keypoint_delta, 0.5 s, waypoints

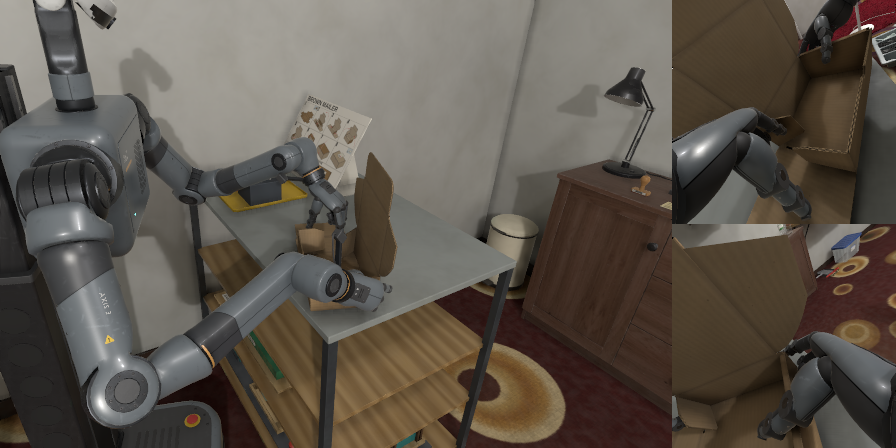R 88 575 826, -3 50 87, 93 33 -16, 69, tips 17 -10 122, 29 105 124, 6 44 75, -13 40 67. L 6 566 1049, 0 100 0, -87 0 50, 68, tips 17 13 122, 28 -100 125, 6 -44 75, -13 -41 67. Base. Camera 1447, 2 46 89, 100 -5 0

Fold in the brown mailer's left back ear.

R501512498504502499497497502t489504500i500500500m500499501r500500500 L508465485495499500505499498t500499501i501491497m500500500r500500500 B500500500
